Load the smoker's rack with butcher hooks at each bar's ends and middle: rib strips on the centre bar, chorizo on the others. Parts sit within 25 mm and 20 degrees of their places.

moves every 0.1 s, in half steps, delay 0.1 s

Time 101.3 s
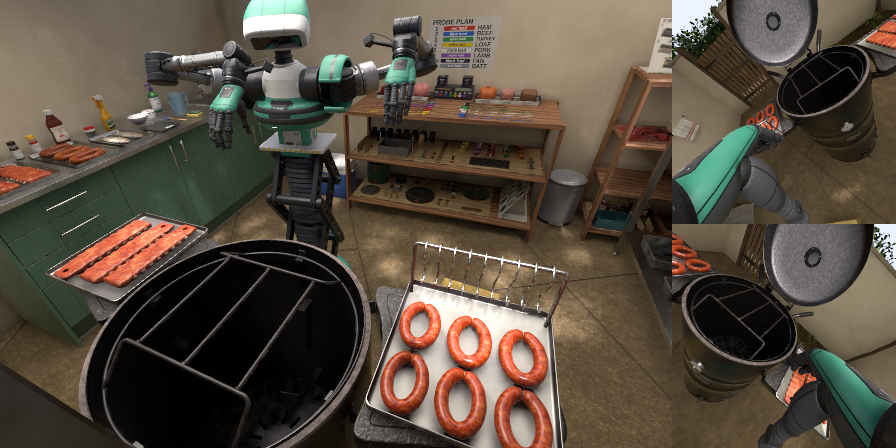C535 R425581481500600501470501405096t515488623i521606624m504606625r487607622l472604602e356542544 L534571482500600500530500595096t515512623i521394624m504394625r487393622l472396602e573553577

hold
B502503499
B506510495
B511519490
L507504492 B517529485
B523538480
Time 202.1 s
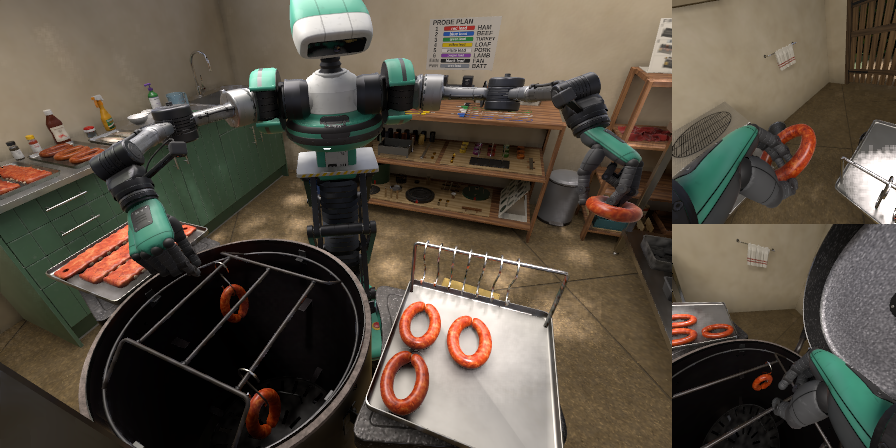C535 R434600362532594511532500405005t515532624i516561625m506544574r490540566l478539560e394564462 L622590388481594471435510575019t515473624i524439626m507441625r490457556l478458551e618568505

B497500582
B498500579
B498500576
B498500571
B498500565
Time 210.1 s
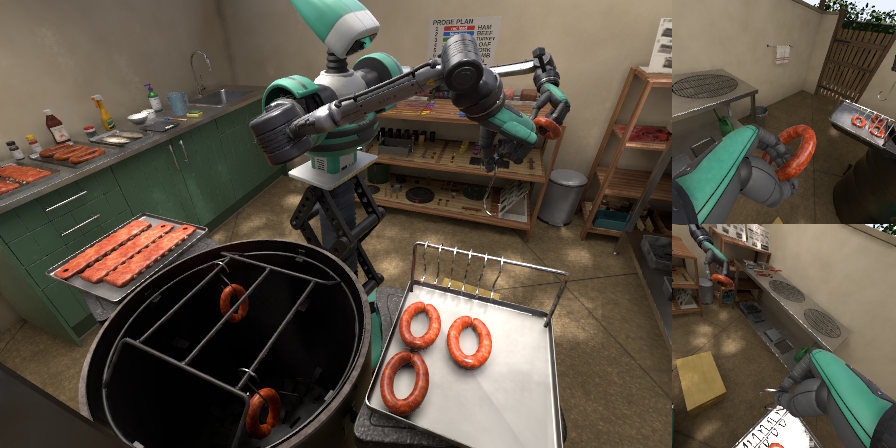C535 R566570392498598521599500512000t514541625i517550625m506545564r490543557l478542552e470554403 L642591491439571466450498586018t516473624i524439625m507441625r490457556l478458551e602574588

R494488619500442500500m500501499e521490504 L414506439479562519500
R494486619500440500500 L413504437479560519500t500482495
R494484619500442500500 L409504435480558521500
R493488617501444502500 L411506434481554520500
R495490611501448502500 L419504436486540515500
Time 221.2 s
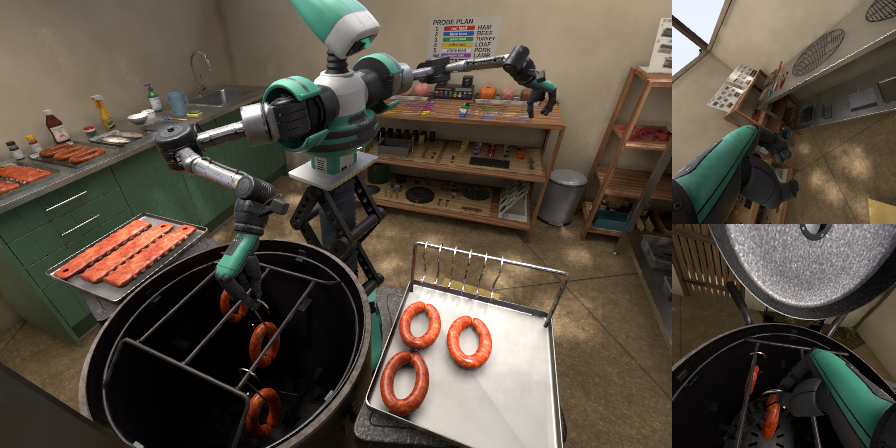C535 R451625364525594476430500428000t512543624i517551625m506546563r490543556l478542551e395575453 L668595538513598514402515485031t515476625i524430625m507430626r490460566l478461560e595567602

R521520488500496500500
R529516486e511506471
R533508485500498500500
R528506488
R518514492
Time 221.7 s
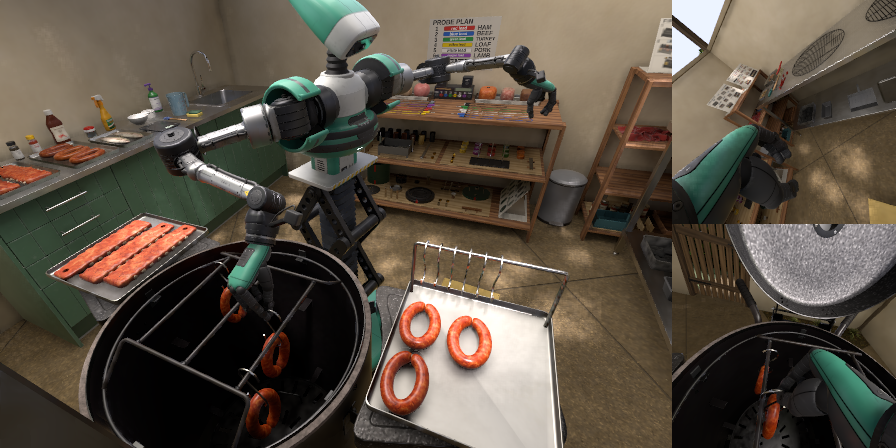C535 R457629360525594477432500426000t512543624i517551625m506546563r490543556l478542551e397576447 L668595538513598514402515485031t515476625i524430625m507430626r490460566l478461560e595567602

R510524497
R502532499
R497532502
R493528504
R493522504
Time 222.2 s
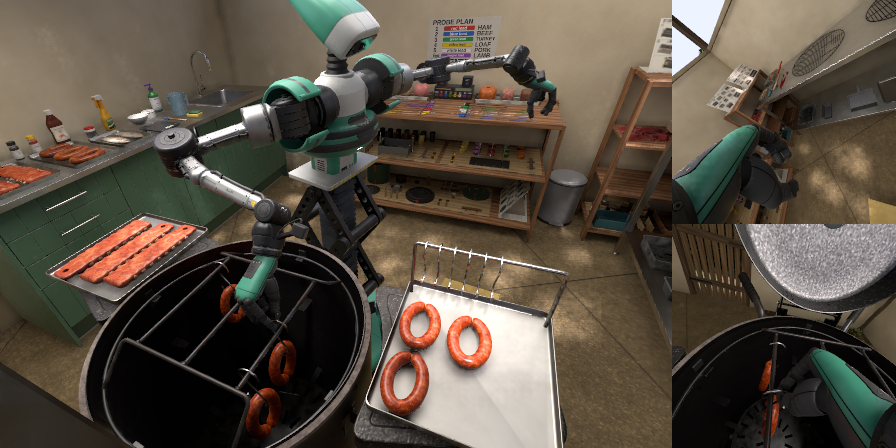C535 R459636360525594477432500426000t512543624i517551625m506546563r490543556l478542551e399575443 L668595538513598514402515485031t515476625i524430625m507430626r490460566l478461560e595567602

R493516504t504509497i502490497m500499503r500499502l500499501
Rt503503499i500497499m500498507l501498503
Rt502497500i499504500m500498507r500498506l501497504
Rt502496500i499505500m500500506l500499505
Rt502491500i499510500m500500504r500499503
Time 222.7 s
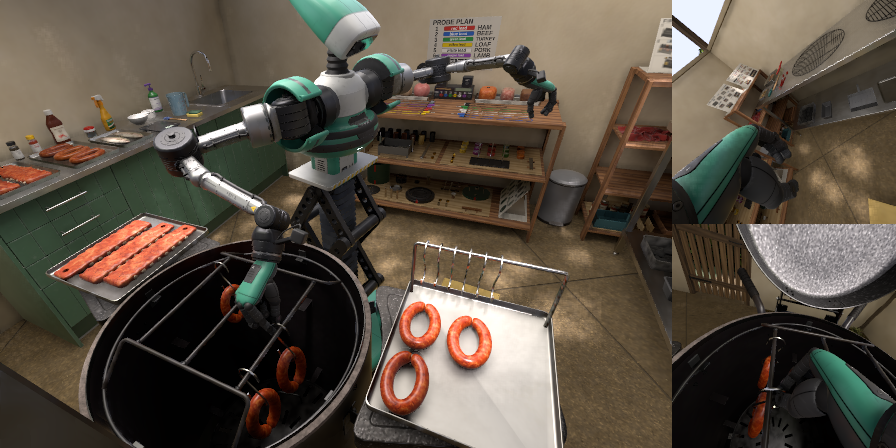C535 R458639360525594476432500426000t513541625i517552625m506543570r490541560l479539555e399575444 L668595538513598514402515485031t515476625i524430625m507430626r490460566l478461560e595567602

Rt501489500i498511500m500500503r500500502l500500503
Ri499509500r500500502
Rm500500501r500500502
Rm500500501r500500502l501500501
Rr500500502
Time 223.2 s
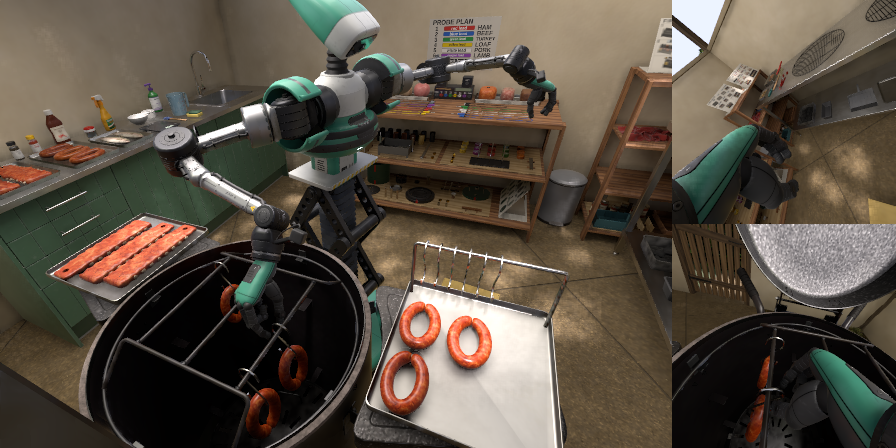C535 R458639360525594476432500426009t515529624i515564625m506544573r490541564l478539558e398575444 L668595538513598514402515485031t515476625i524430625m507430626r490460566l478461560e595567602

Rl500500501
hold
R500500500
hold
hold
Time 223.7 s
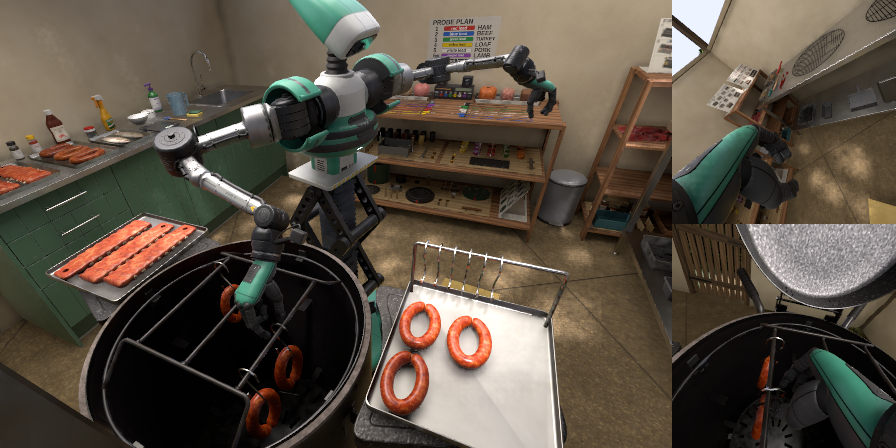C535 R458639360525594476432500426010t515529625i515564625m506544574r490541566l478539560e398575444 L668595538513598514402515485031t515476625i524430625m507430626r490460566l478461560e595567602

R500498500
R497484502
R494466506
R491446512e491504524
R494432513500496500500t500503500i500498500e490504527
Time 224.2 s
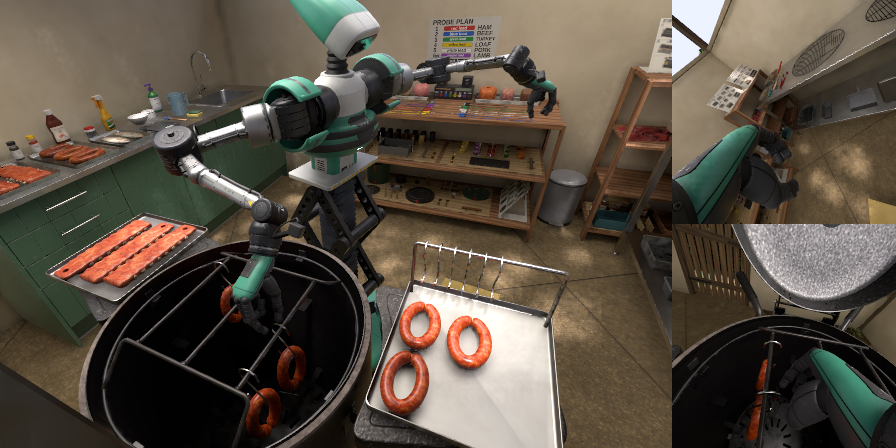C535 R457635361525594476432500426010t515529625i515564625m506544574r490541566l478539560e398574445 L668595538513598514402515485031t515476625i524430625m507430626r490460566l478461560e595567602

R510438510500490500500t500504499e495502515
R534454506500480500500t501508498i501493498m500500498r500500498l501500498e500500500
R564466503500468500500t500501500i500499500m499500500r500499500l501500500e508500482
R585470499500458500500t500503499i500497499e513500470
R598468499500450500500t501505499i501495499m500500498r500500498l500501498
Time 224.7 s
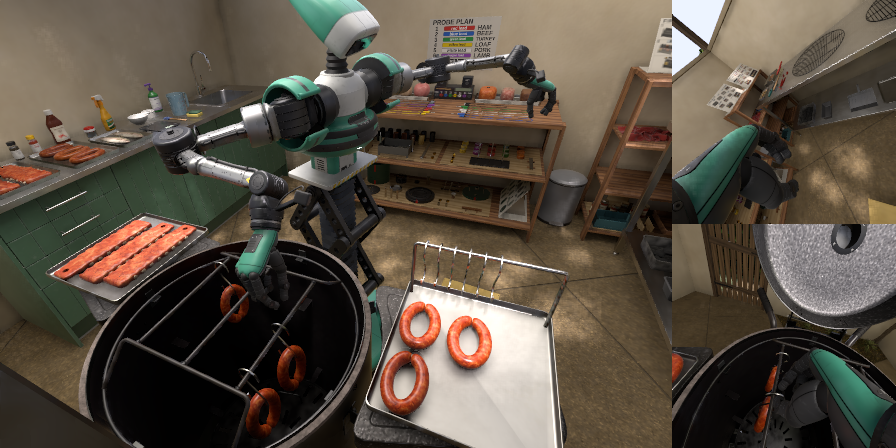C535 R466622363529594481446500416003t515534624i516560625m506544573r490540565l479539559e397575447 L667595538513598514402515485031t515476625i524430625m507430626r490460566l478461560e595567602

R606466499500444500500t500499500i500501500m500500501r500500501l500500501
R606466499498442501500t500501500i500499500m501500500r500501500l500500499
R604466500498442501500t499495502i499504502m500500502r500500502l500500501
R603466498499442498500l500500501
R601466499499442498500t500497501
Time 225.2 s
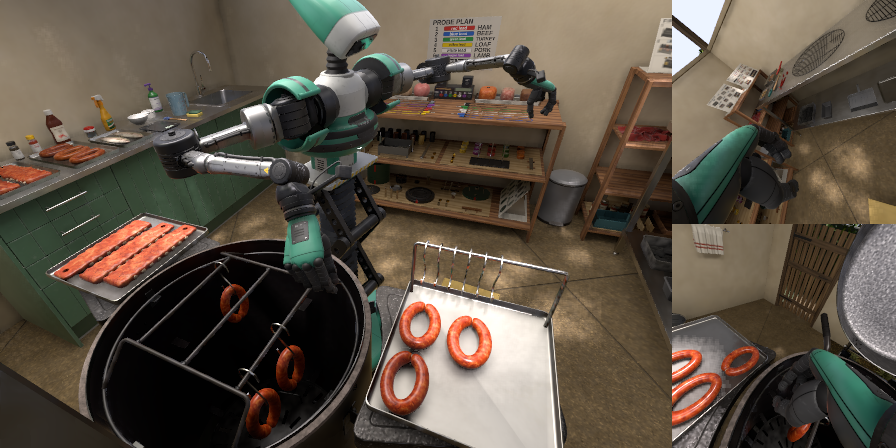C535 R496613363534594500499500400004t515533624i516561626m506544574r490540566l479539559e405572432 L668595538513598514402515485031t515476625i524430625m507430626r490460566l478461560e595567602

R600466498499442498500
R600468498499442498500
R603468498499442498500
R603466498500442500500
R606466499500444500500
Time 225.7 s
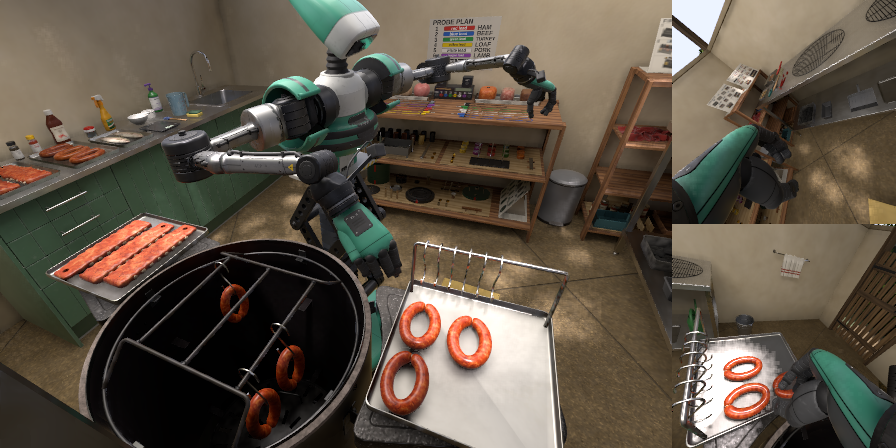C535 R520605364530594516545500411005t515532625i516561626m506544574r490540566l479539560e416568420 L668595538513598514402515485031t515476625i524430625m507430626r490460566l478461560e595567602

R607466498499444498500
R610466499497444499500
R610468499497446499500e612472458
R607478501499454498500e614470466
R602490501499464498500e611484476
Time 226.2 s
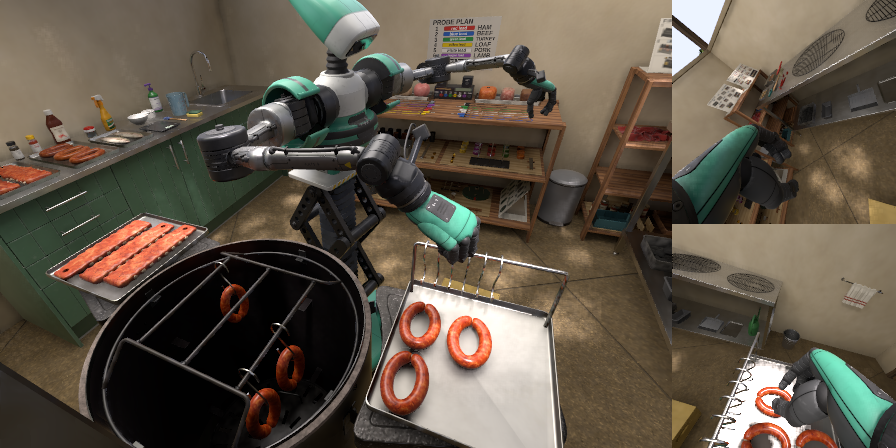C535 R548597364519594529583500444005t515532625i516561626m506544574r490540566l479539560e442562406 L668595538513598514402515485031t515476625i524430625m507430626r490460566l478461560e595567602

R594512503500476500500e599500487
R584528505500486500500e587506494
R561532502e559508498
R539524500e535506501
R519512501
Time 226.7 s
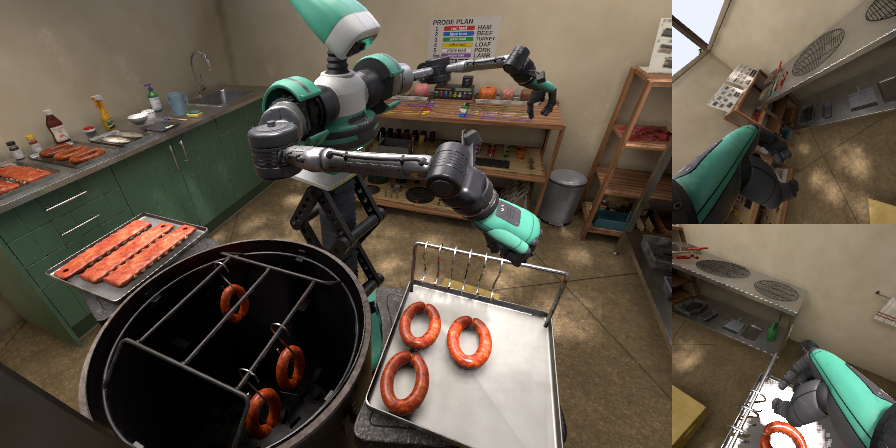C535 R569601365514594532591501459005t515532625i516561626m506544574r490540566l479539560e466561402 L668596538513598514402515485031t515476625i524430625m507430626r490460566l478461560e595567602

hold
hold
hold
R500514504
R504530511497498499500
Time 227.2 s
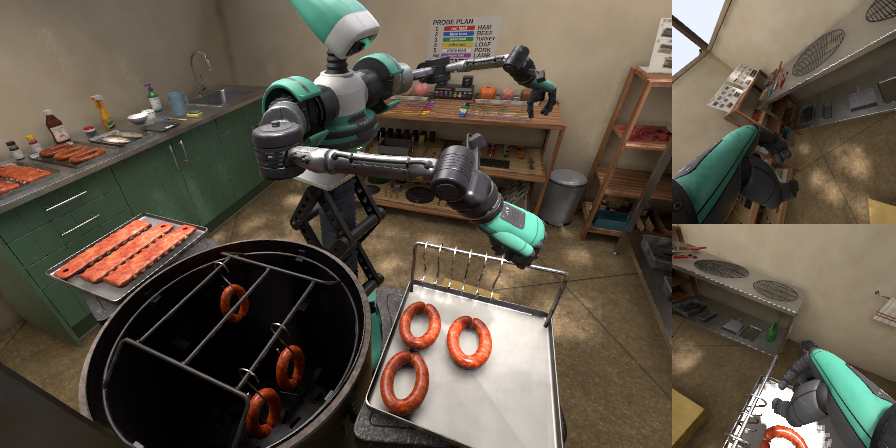C535 R570602365514594531591500458005t515532625i516561626m506544574r490540566l479539560e468561402 L668595538513598514402515485031t515476625i524430625m507430626r490460566l478461560e595567602

R507544517
R508550518
R507548517
R506538515498498501500
R503520510
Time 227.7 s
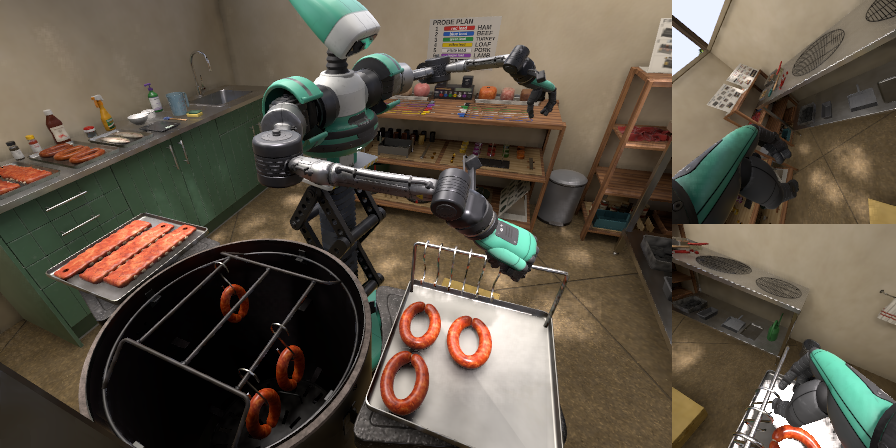C535 R572614369514594530591500459005t515532625i516561626m506544574r490540566l479539560e467565402 L668595538513598514402515485031t515476625i524430625m507430626r490460566l478461560e595567602

hold
hold
Rt500504500i500496500
Rt500506500i501494500
Rt500506500i501493500
Rt500505500i501493500
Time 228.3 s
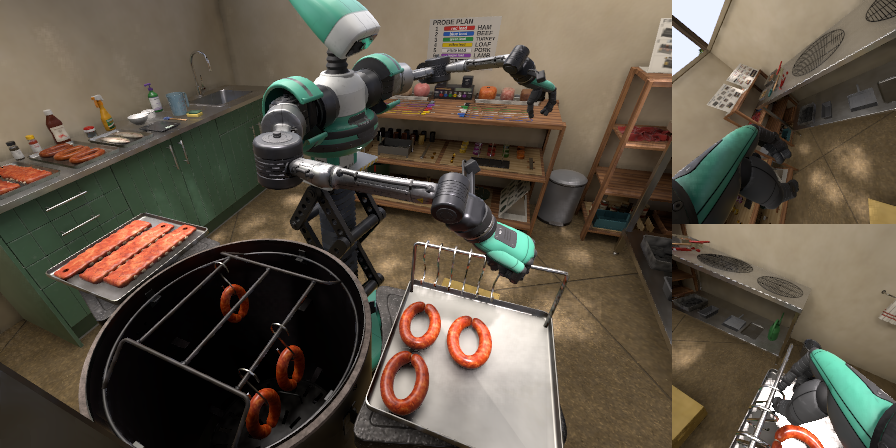C535 R572615370513595530592500460001t515535625i516558626m506544574r490540566l479539560e467566402 L668595538513598514402515485031t515476625i524430625m507430626r490460566l478461560e595567602

R500500500t500505500i501494499
Rt500503500i500497499
Rt500506498i501493498m500500499r500500499l500500499
Rt501511496i502490496m500500497r500500497l500500497
Rt500508497i501493498l501500497
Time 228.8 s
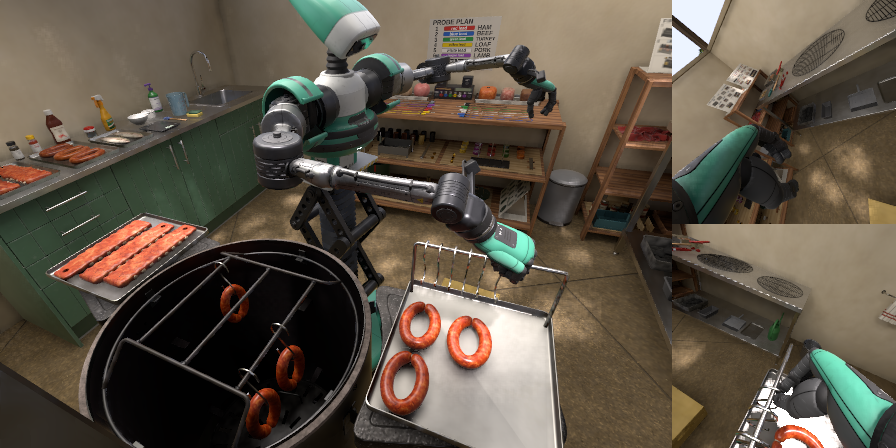C535 R572616370513595530592500460000t515539625i517550625m506544574r490540566l479539560e467566402 L668595538513598514402515485031t515476625i524430625m507430626r490460566l478461560e595567602

R500498500t501508497i501493497m500500497r500500497
R499494498m500500497r500500497l501501498
R498488497t501508498i501492497m500500497r500500497l500500498
R498476497m500500497r500500497l500500498
R497464495m500500497r500500497l500500498
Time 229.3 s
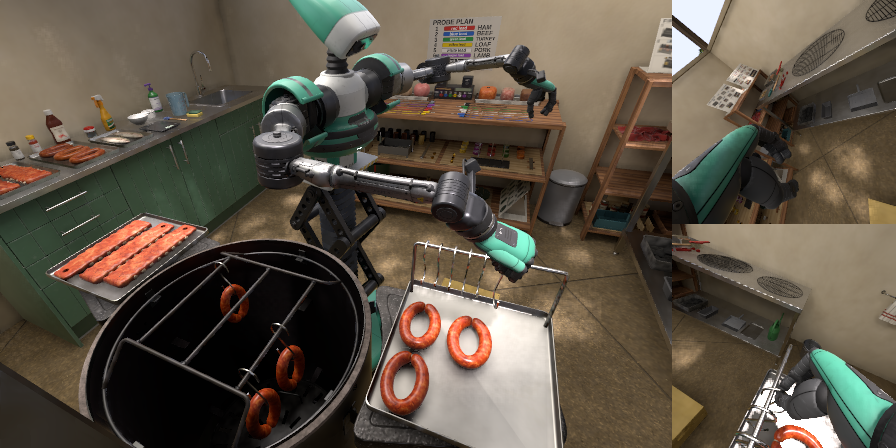C535 R572614370513595530592500460000t514541624i517550625m506544569r490540561l479540555e467565402 L668595538513598514402515485031t515476625i524430625m507430626r490460566l478461560e595567602

R495454491m500500497r500501498l500501498e498478501
R493448488t501507498i501493498m500501498
R490442483r499502499
R486438480498500501500
R481436479497500502500
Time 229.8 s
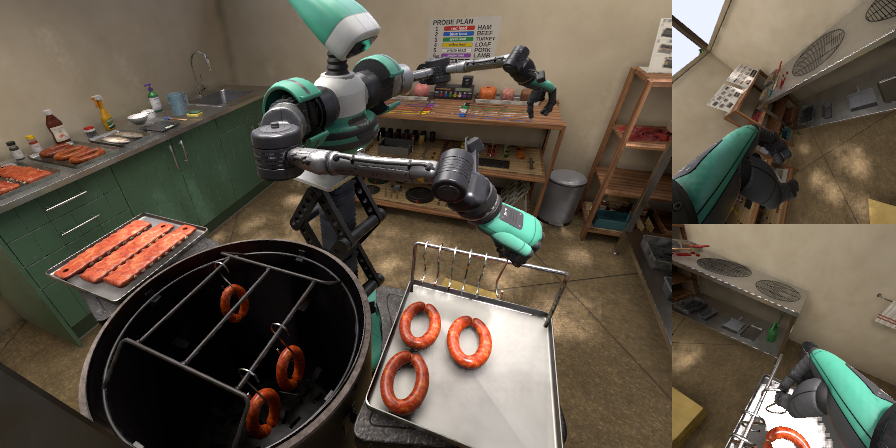C535 R571603367514595530592500460000t514541625i517551626m506544565r490541559l479540553e468561402 L668595538513598514402515485031t515476625i524430625m507430626r490460566l478461560e595568602

R478434482495500503500t501506498m500500501r500500501
R479428491493500504500l500500501
R479426503493498504500
R480428518491490505500e491468505
R483434535492484502500e489468504
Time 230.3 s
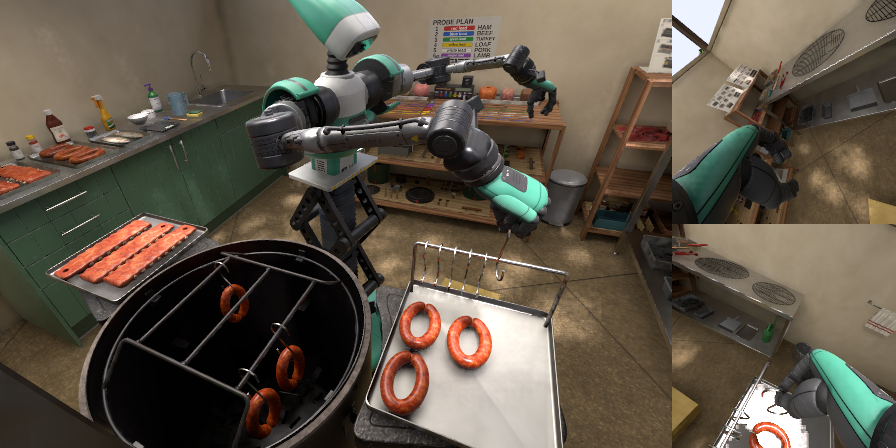C535 R565585364511596525592500460000t514540625i517551625m506545566r490541559l478540554e467556403 L668595538513598514402515485031t515476625i524430625m507430626r490460566l478461560e595568602

R490446554494476501500
R493464571497468502500t501507498
R497472587497458502500t501508497i501492497
R500482599498450501500t502509497i502490497m500500499r500501499l501501499
R503486609500444500500t502511496i502489496m500500498r500501498l501501498
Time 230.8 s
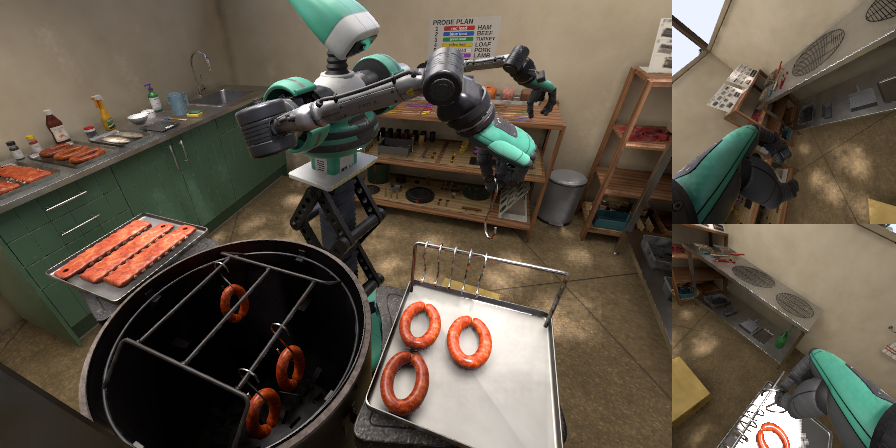C535 R562572379504598521599500483000t514541625i517550625m506545566r490541559l478540554e464551404 L668595538513598514402515485031t515476625i524430625m507430626r490460566l478461560e595567602

R501486615500440500500t502511496i502488495m500500497
R502486619500438500500t502513495i502488495r500501498l500500498e517494502
R502488619500438500500t502513496r500501498
R504488620501440502500
R503490618501440502500
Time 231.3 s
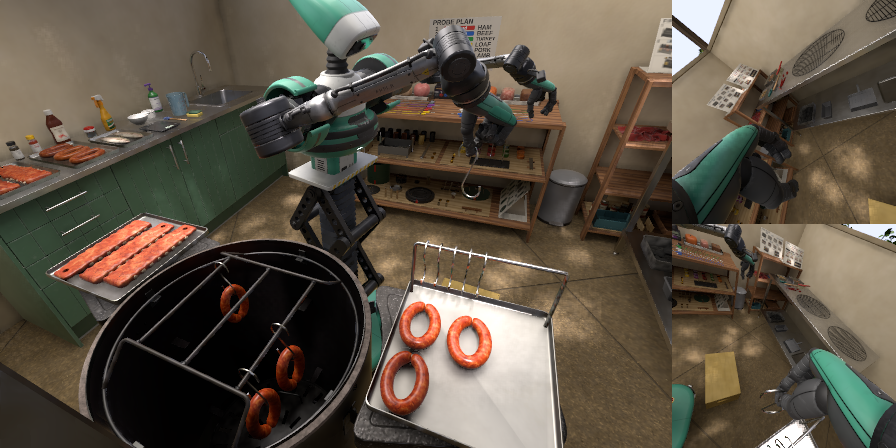C535 R562569408493598520594499535000t514541624i518549625m506545563r490543557l478541551e467550404 L668595538513598514402515485031t515476625i524430625m507430626r490460566l478461560e595567602

R502486616500440500500
R503486614500444500500e550488510
R505490605500450500500e552484514
R508494594500456500500
R517496578500466500500
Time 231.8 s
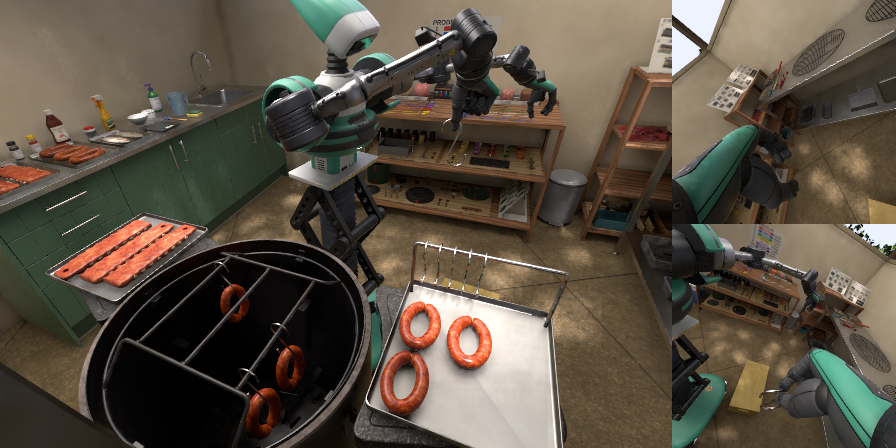C535 R563566437484598513564500577000t514541624i519549625m506545563r490543556l478541551e479548406 L668595538513598514402515485031t515476625i524430625m507430626r490460566l478461560e595567602

R523498563501476502500
R526504545503484501500l500501500
R526506529502490499500
R522506518
R516504512
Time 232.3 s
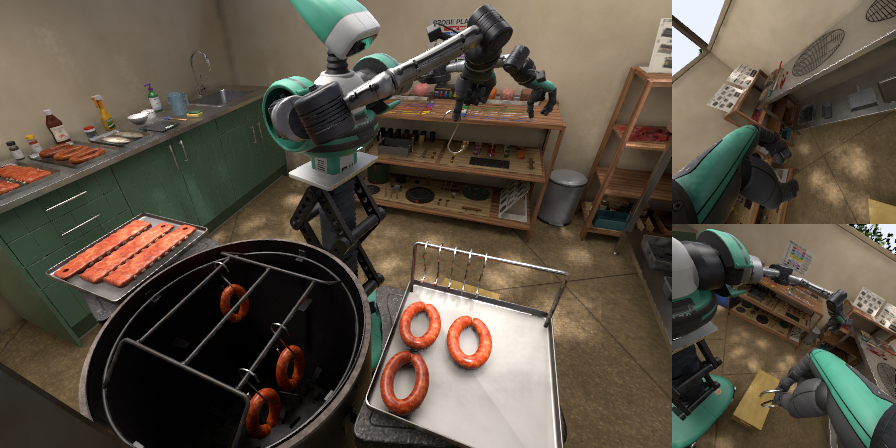C535 R568566452482598510547500588000t514541624i519549625m506545563r490543556l478542551e492548410 L668595538513598514402515485031t515476625i524430625m507430626r490460566l478461560e595567602

R510502506
hold
hold
R500500500
hold
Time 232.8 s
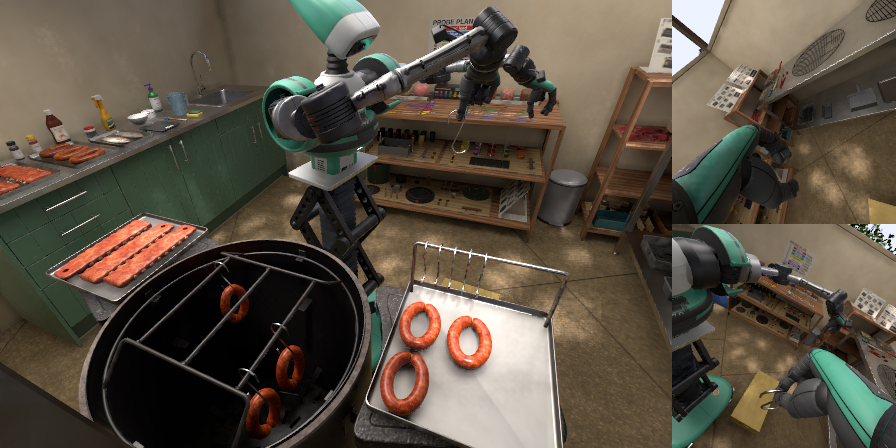C535 R571566453482598510546500589000t514541624i519549625m506545563r490543556l478542551e494548411 L668595538513598514402515485031t515476625i524430625m507430626r490460566l478461560e595567602

hold
B499500496
B496502482
B491504464
B487506449
